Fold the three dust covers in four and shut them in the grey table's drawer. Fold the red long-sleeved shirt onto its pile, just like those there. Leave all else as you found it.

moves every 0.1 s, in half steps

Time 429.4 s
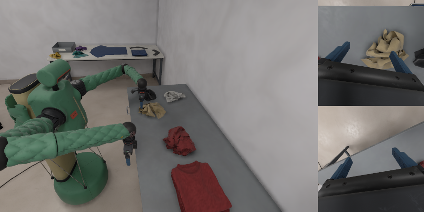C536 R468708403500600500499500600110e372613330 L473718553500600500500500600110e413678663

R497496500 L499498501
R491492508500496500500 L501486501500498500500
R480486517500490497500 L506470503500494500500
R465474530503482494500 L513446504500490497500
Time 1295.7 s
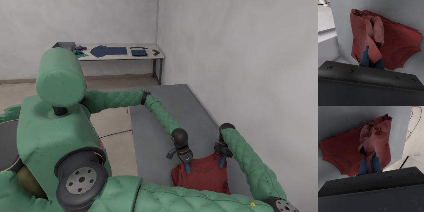C536 R600704386490588454520457412008e586623291 L552704376529588463480543588010e479667507

L497496503
L497496503497500500500
R496496504
R496496504
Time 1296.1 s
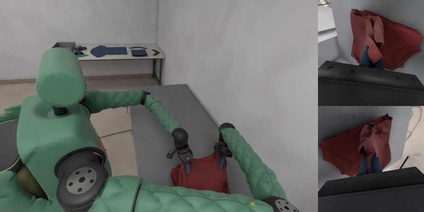C536 R600704387490588454520456412008e587623291 L552704376529588463480544588010e478668507

hold
hold
hold
hold
hold
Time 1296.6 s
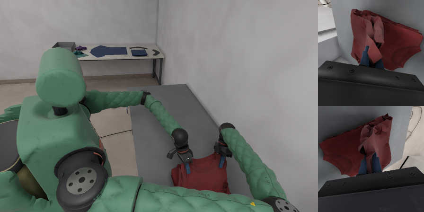C536 R600704387490588454520457412008e587623291 L552704376529588463480544588010e478668507

hold
hold
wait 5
R496494507496500499500e503500527 L495494506496500499500
R494492513493500499500e504486544 L494492513493500499500e486506506
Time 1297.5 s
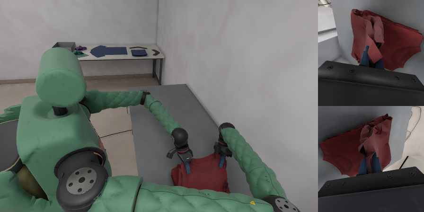C536 R600704388490588453520455413008e587622292 L552703377529588461480545587010e477668507

R491490522489500498500e505470563 L491490522487500496500e464514522
R490488526484500497500e503460578 L490490526484500497500e455520527
R492484530483500495500e500456584 L490488529483500495500
R492486527483500495500e499472579 L490488526483500495500
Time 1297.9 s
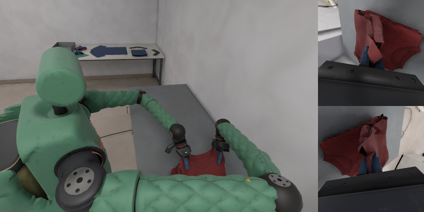C536 R599702393492582444518446418008e587614304 L551702382531583453482554582010e469670513

R493490520487500496500e498484568 L493490520486500495500
R494492513491500498500e497486554 L495492514490500496500
R496494507494500497500
R499494501 L496496502497500500500
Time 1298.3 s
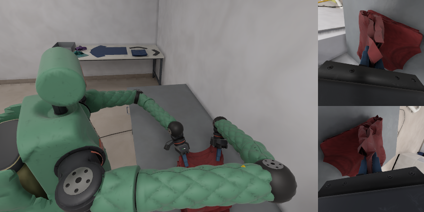C536 R598701395493579439517441421008e587609312 L550701385532579448483559579010e463673516

hold
hold
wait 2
R497496500
R497496497 L497498500
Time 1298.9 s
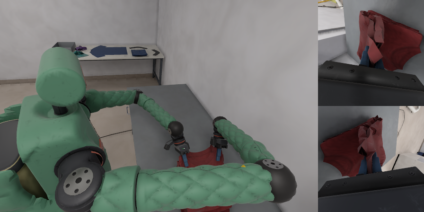C536 R598701396494579439517441421008e587609312 L550701385532579448482559579010e463673516

hold
hold
L497496500
hold
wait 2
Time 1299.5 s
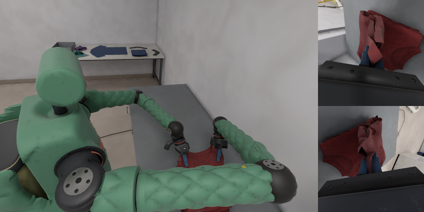C536 R598701395494579439517441421008e587609312 L551701385532579448482559579010e463673516

R496508504497500500500 L496506504497500500500
R495518509494500500500 L495518509496500499500
R494532516491500498500 L492534515491500498500
R493540520490500496500 L491542519489500498500
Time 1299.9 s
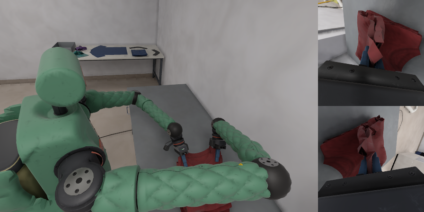C536 R598706397494577436517438424008e587611316 L550706387533577445483562576010e459676517

R490548520487500496500 L491546522487500496500
R491546519487498496500e494540570 L493548520487500496500
R491548519487498496500e491536570 L491548519487500496500
R492546517487500496500 L492546517487500496500
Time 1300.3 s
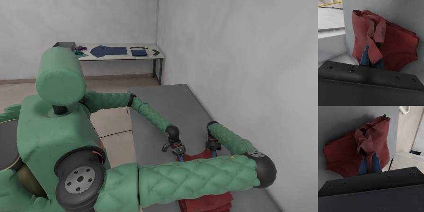C536 R596717401496571429516431430008e586617327 L549716391534571438484569571010e449683519

R492548517487500496500 L491548516487500496500
R494548516487500496500 L494550516484500497500
R494548516487500496500 L494548516484500497500e460526502
R492548515487500496500 L494546513486500495500e467524500
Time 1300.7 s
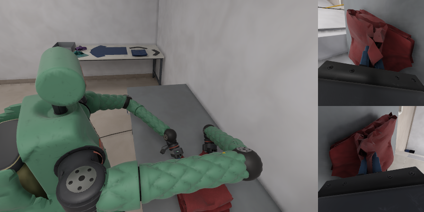C536 R596727405497564423514424436008e584625337 L548727395535564432486576563010e440689520

R494548513487500496500 L494550513487500496500
R495548512487500496500e478550564 L495550512489500498500
R496548510489498498500e477550562 L496550510489500498500
R495550509490498496500e476556557 L495548509489498498500
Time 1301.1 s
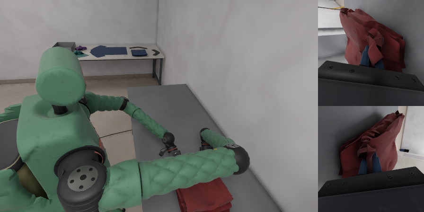C536 R595736408498558418513419443008e581633348 L547736397536558427487581558010e433694520

R495542506491500498500e477550549 L496542507491498498500
R497532503494500497500 L496532504494500497500
R499530499 L497528503
hold
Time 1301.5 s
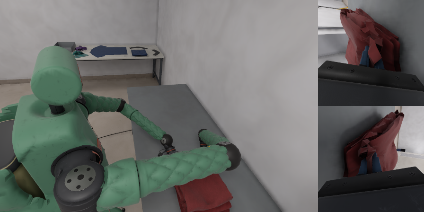C536 R595739410499552415511415448008e578638354 L547740399539550423490586551010e428698519

L500522500
hold
R497528492
R497528492506500503500
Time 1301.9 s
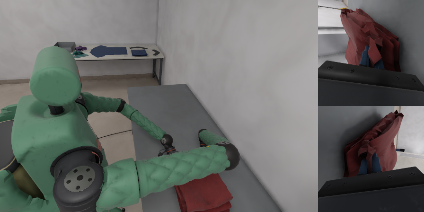C536 R595739410499551414511415449008e577638355 L547740399539550423489586550010e428698519

hold
hold
hold
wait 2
R497510492 L499504501
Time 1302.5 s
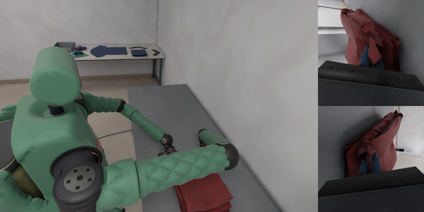C536 R595739410499551414511414450008e577639356 L547740399538550423489586550010e428698519

R497496495509500502509 L499488501509502502510
R497490492 L499484499509502502507
R497488489507500501518 L497484492506500503518
R497492489 L497486489
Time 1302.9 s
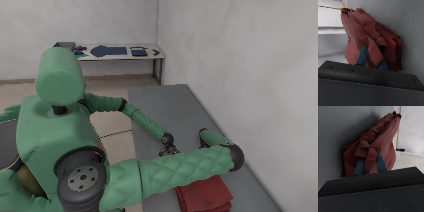C536 R595737409499552415512415448026e579636353 L547738398538553424488584552027e429697520

R495498490504500501504 L495486490
R496496499 L493490499503502500500
R496496510504500501503 L491492510
R496496523 L487494523
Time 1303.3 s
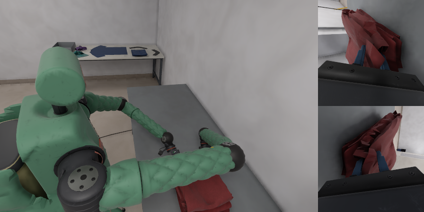C536 R595736411499554416512416447030e579635352 L546737400537554424488584553028e429695521

R498494533 L483494531500500500503
R497494540e477518552 L481494534
R497492540 L481494534503500500504
R498492538503500500500 L481492534e483482517
